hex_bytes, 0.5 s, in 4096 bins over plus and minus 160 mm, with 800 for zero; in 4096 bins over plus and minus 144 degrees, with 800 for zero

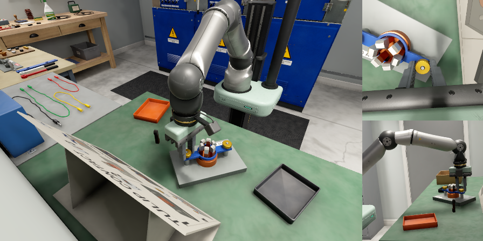R 7 412 377, 0 100 0, -69 0 -72, 26. Camera 486, -1 62 79, 100 2 0

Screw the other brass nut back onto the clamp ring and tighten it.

8047FF802800800806A7B
